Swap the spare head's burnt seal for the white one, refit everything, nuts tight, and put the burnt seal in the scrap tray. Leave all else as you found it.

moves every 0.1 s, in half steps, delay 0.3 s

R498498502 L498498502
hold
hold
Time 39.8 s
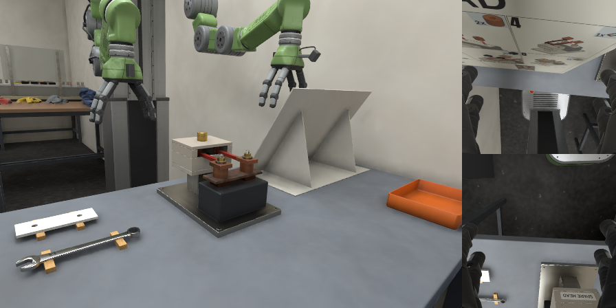C514 R429526437500600500571500570126t518426647i518574647m482574647r482426647e393489500 L537512452500600500429500429126t518574647i518426647m482426647r482574647e497465516

R500500502
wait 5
L499500506500498500500t500499500i500501500m500501500r500499500
Rt500506500i500494500m500494500r500506500 L491502519500482500500t500494500i500506500m500506500r500494500
Rt500512500i500489500m500489500r500511500 L481504539500462500500t500488500i500512500m500512500r500488500
Rt500511500i500489500m500489500r500511500 L468508563500436500500t500489500i500512500m500512500r500488500
R503498504t500509499i500489499m500489499r500511499 L459510580500416500500t500491500i500511500m500511500r500489500
R523496503t500506500i500489500m500489500r500511500 L450514594500400500500t500494500i500511500m500511500r500489500
R547496502500496500500t500505500i500489500m500489500r500511500 L447514600502392502500t500495500i500511500m500511500r500489500
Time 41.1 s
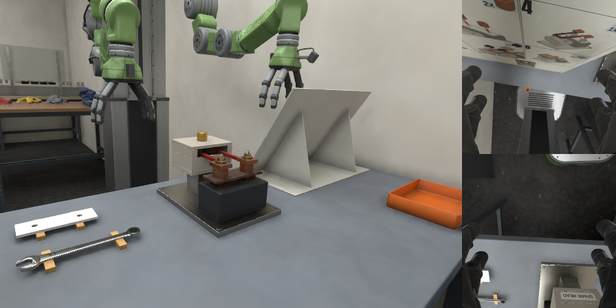C514 R429526437500600500571500570119t518432647i518568647m482568647r482432647e393489500 L535512456500600500439500421120t518568647i518432647m482432647r482568647e495468519

R575494506500494500500t500506500i500488500m500488500r500512500 L448516604502390502500t500495500i500511500m500511500r500489500
R595492517500492500500t500507500i500489498m500489498r500511498 L448518602502390502500t500493500i500510500m500510500r500490500
R599490543498490498500t500508500i500489494m500489494r500511494 L448518602502388502500t500492500i500504500m500504500r500496500
R590490568500490498500t500508500i500488488m500488488r500512488 L448516604503388504500t500491500i500504500m500504500r500496500
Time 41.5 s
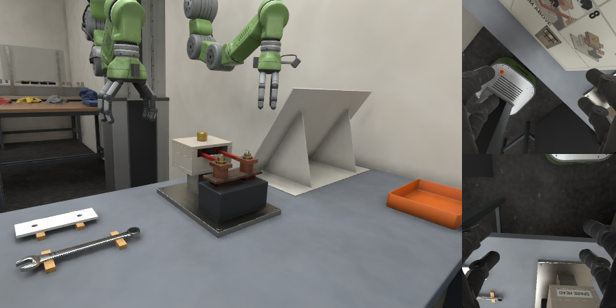C514 R434526437500600500570500571096t518442647i518554647m482554647r482446647e394489498 L526515473501600499502499400095t518557647i518446647m482446647r482554647e486479535

R573488591500490498500t500508498i500488486m500488486r500512486 L446516606503388504500t500501500i500504500m500504500r500496500
R561488603500490498500t500509494i500489489m500489489r500511489 L446516604503388504500t500492500i500519498m500519498r500481498
R553490608500490498500t500509491i500491495m500491495r500509495 L446518602502388502500t500499500i500501500m500501500r500499500
R549490606502490498500t500510487i500497498m500497498r500503498 L448518602502390502500t500495500i500503500m500503500r500497500
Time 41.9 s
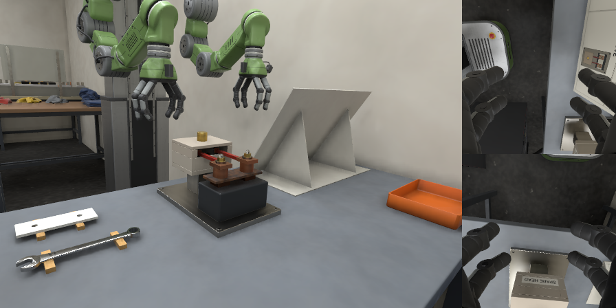C514 R453524445499600500566501575071t518451647i518539641m482539641r482461641e400489494 L515518494501600499572498431078t518548647i518454647m482454647r482546647e474484554

R548492602502490498500t500511490i500496500m500496500r500504500 L448520602503390504500t500500499i500491500m500491500r500509500
R546492597502490498500t500509493e505500505 L447518600503390504500i500494500m500494500r500506500e428484591
R537494578502492498500t500508497 L449516596504396501500
R524494555502494500500t500500501i500492497m500492497r500508497 L453514585502406502500
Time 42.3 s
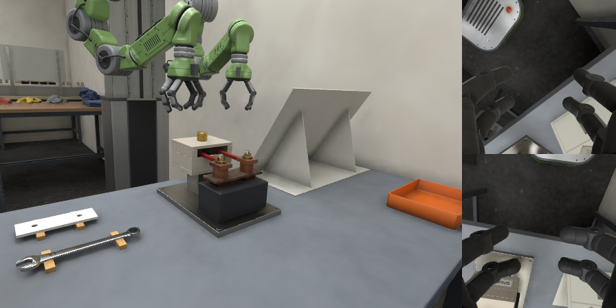C514 R465522466499600499560501580048t518464637i518527631m482527631r482473631e401487498 L504521515501600498600499503067t518545647i518462647m482462647r482538647e461488573

R512496529t500502500i500499500m500499500r500501500 L465512565502430502500
Ri500501500m500501500r500499500 L476508544502452502500
R500500500 L487506522502474502500
hold
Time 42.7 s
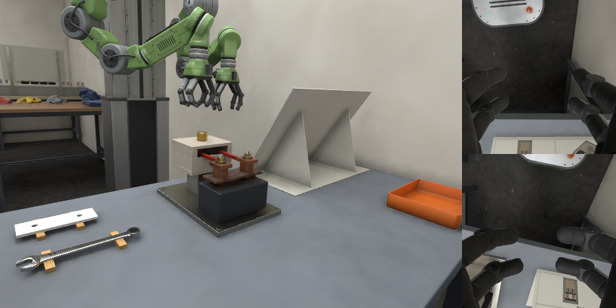C514 R473521482499600499555501583034t518474631i518524630m482524630r482476630e403486499 L493524535501600499572500569072t518544646i518456647m482456647r482544647e446487590

hold
hold
hold
B505499497
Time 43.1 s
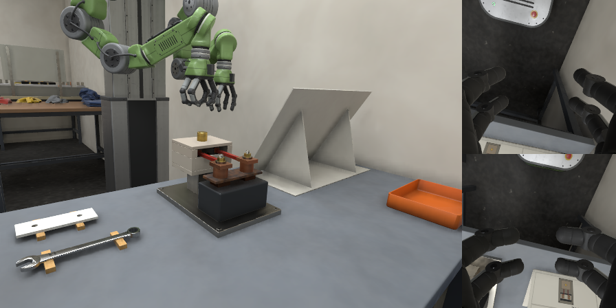C514 R473521484500600500555501583034t518474631i518525630m482525630r482475630e404486499 L490525540500600499555501584072t518544646i518456647m482456647r482544647e441488594

B514498492
R500500498 L500500498 B525497485
B535496479
B543495474
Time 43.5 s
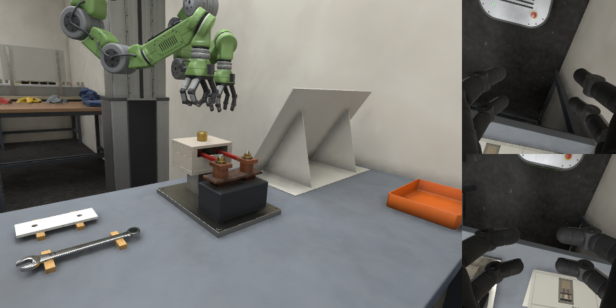C514 R473521483500600500555501583034t518474631i518525630m482525630r482475630e404486499 L490525540500600500555500583072t518544646i518456647m482456647r482544647e442488593

B550493470
B556492467
B559491464
B560492463
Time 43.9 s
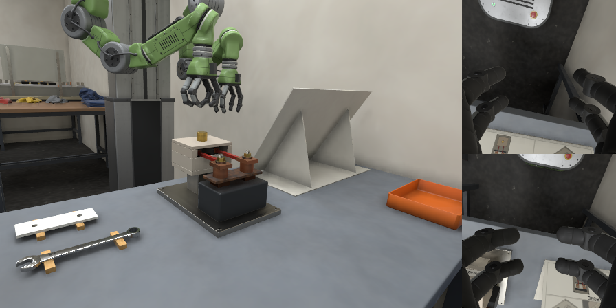C514 R477521470500600499560501580034t518474631i518525630m482525630r482475630e409486489 L497525526500600500560500580072t518544646i518456647m482456647r482544647e452488581

B560491463
B558492465
B554492468
B548494471
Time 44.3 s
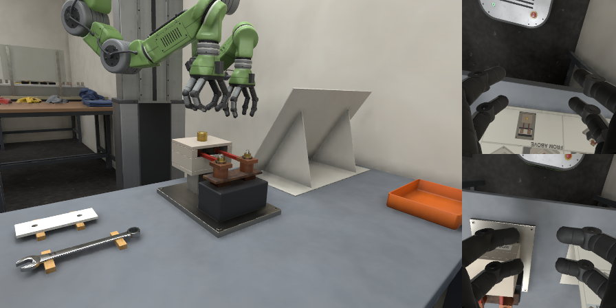C514 R483521444499600500568501574034t518474631i518525630m482525630r482475630e417486470 L509525497500600500567500574072t518544646i518456647m482456647r482544647e469488557

B541495475
B532496481
B522497487
B512499493
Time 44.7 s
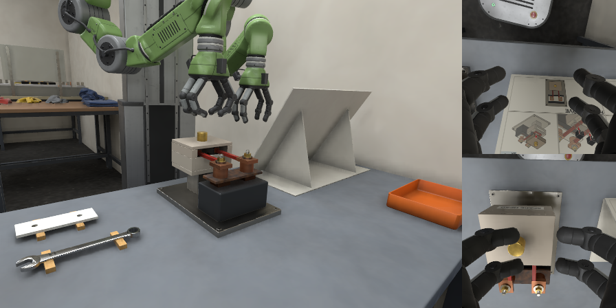C514 R486521418499600500574500567034t518474631i518525630m482525630r482475630e422486452 L517526469499600500574500567072t518544646i518456647m482456647r482544647e482488534

hold
hold
hold
hold
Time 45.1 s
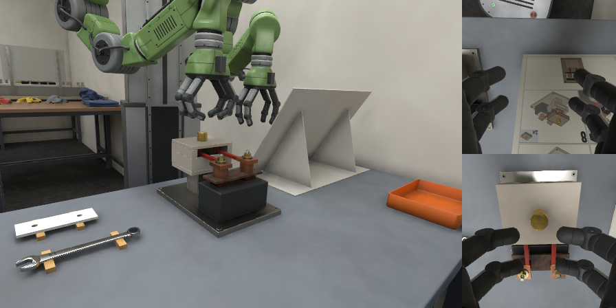C514 R486521407500600500577500564034t518474631i518525630m482525630r482475630e424486443 L519526457500600500577500564072t518544646i518456647m482456647r482544647e488488523

hold
hold
hold
hold
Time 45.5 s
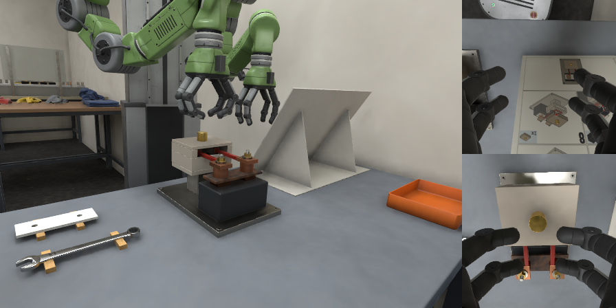C514 R486521409500600500577501564034t518474631i518525630m482525630r482475630e424486443 L519525458500600500577500564072t518544646i518456647m482456647r482544647e488488523

hold
R500516502
R500536500e496520503
R500544498e492520503
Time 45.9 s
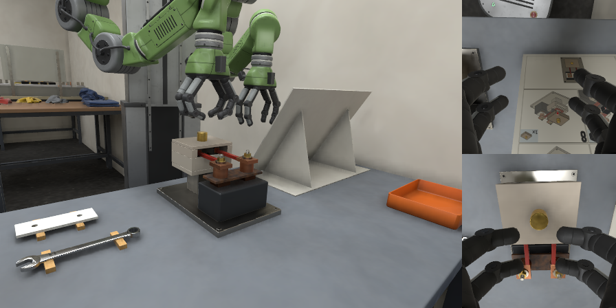C514 R487521408499600500577500564034t518474631i518525630m482525630r482475630e424486443 L519525457500600500577500564072t518544646i518456647m482456647r482544647e488488523

R502540498e493518505
R500536498500498498500
R500530500
R498518502
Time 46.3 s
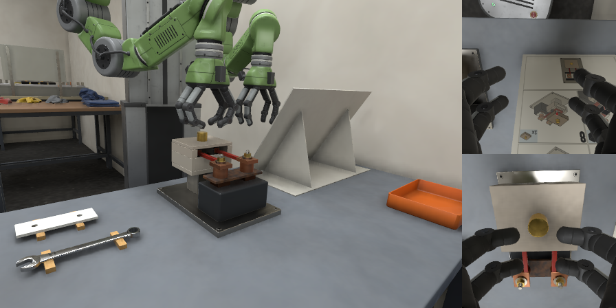C514 R487527408499600500577501564034t518474631i518525630m482525630r482475630e424489444 L519525458500600500577500564072t518544646i518456647m482456647r482544647e488488523

hold
hold
hold
hold
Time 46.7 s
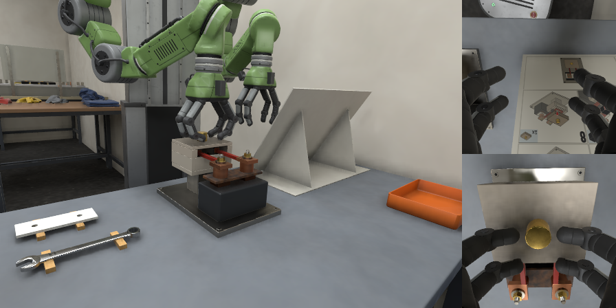C514 R487533408500600500576500565034t518474631i518525630m482525630r482475630e423493444 L519525457500600500577500564072t518544646i518456647m482456647r482544647e488489523

Rt500503500i500498500m500498500r500502500
Rt500509500i500492500m500492500r500508500
Rt500512500i500488500m500488500r500512500
Rt500510500i500489500m500489500r500511500
Rt500499498i500498498m500498498r500502498
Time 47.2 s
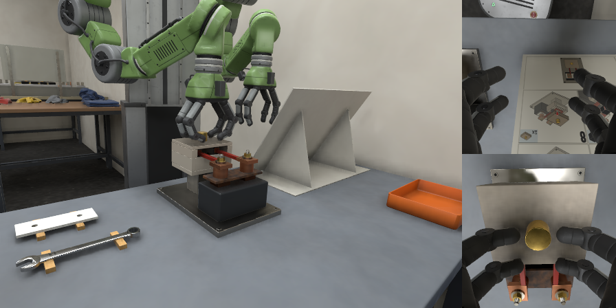C514 R487533408500600500576500565032t518476631i518524630m482524630r482476630e423493444 L519525457500600500577500564072t518544646i518456647m482456647r482544647e488489523

Rt500502495i500492494m500495495r500505495
Rt500507493i500485490m500490492r500510492
Rt500509494i500485491m500489493r500511493
R500494500t500513494i500483491m500489495r500511495
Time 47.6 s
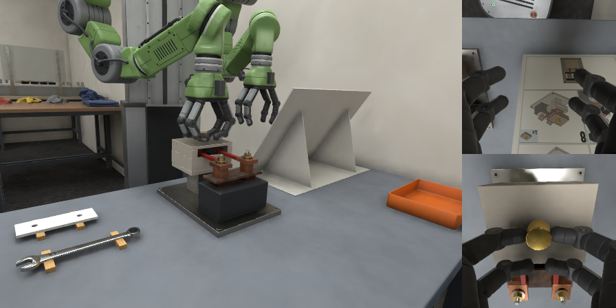C514 R487533408500600500576500565020t518482631i518518631m482514629r482486629e423493444 L519525457500600500577500564072t518544646i518456647m482456647r482544647e488489523

R500478500t500514494i500482491m500492498r500508498
R498460498
R498454488t500513494i500480490e505462495
R498460472i500480489
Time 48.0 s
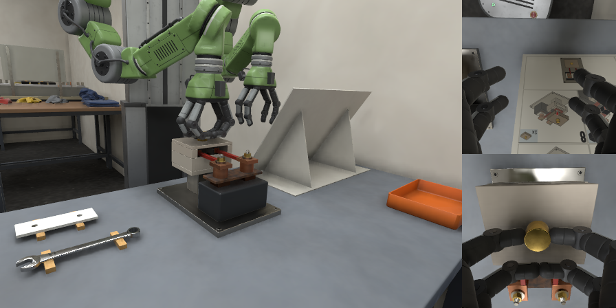C514 R487533408500600500576500565018t518482630i518517630m482507624r482493624e423493444 L519525457500600500577500564072t518544646i518456647m482456647r482544647e488489523

R498468440
R495480408t500511494i500482490m500494497r500506497
R496484385t500510494i500483490m500495497r500505497
R495486378t500509495i500484491m500496498r500504498
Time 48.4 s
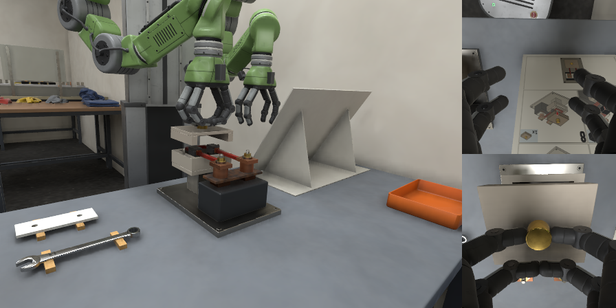C514 R487525403500600500576500565018t518483631i518517631m482506626r482494626e424487443 L519525458500600500577500564072t518544646i518456647m482456647r482544647e488488523

R495486376e537468432 Le500502500
R495494379m500497498r500503498e535472431
R496528396t500508495i500485492e528492438
R496566414
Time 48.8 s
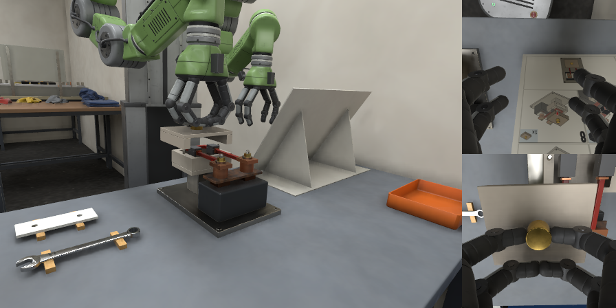C514 R486522380500600501576500564018t518483631i518517631m482506626r482494626e432483432 L519525457500600500577500564072t518544646i518456647m482456647r482544647e488488523

R496592428t500508496r500502499
R497598434
R497602438
R498596442
